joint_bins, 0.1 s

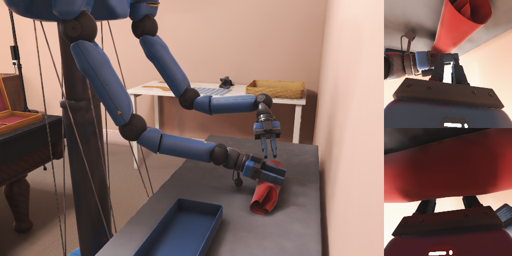R joints -22 19 59 -84 -20 89, 719 -45 78, 97 1 -23, -2 100 0, 60. L joints -2 29 69 41 -79 -75, 667 47 119, 27 -66 -70, 96 28 10, 22. Torso joints 701. Base. Camera 815 -1122 568, -35 89 -29, 93 36 -1

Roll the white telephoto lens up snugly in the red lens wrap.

128 128 128 128 128 128 163 128 128 128 128 128 128 59 128 128 128 128
